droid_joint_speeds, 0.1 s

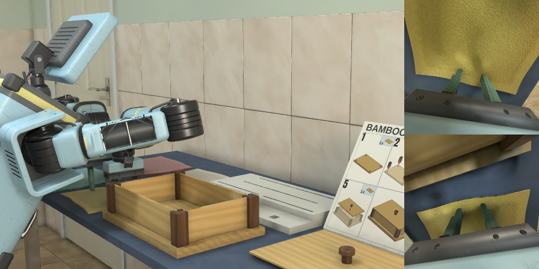R joints 138 34 -104 135 -86 78 12, 351 -113 16, 0 0 -100, -100 5 0, 42. L joints 127 31 -92 130 91 -88 7, 363 88 17, 0 0 -100, -100 5 0, 43. Torso joints 289. Base. Camera -416 -1653 503, 55 81 -17, 82 -57 -2

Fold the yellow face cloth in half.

[0.01, 0.00, 0.01, 0.00, 0.02, 0.01, 0.00, 0.69, 0.00, 0.00, -0.01, 0.01, -0.02, 0.00, 0.01, 0.69, 0.000, 0.000, 0.000, 0.00]
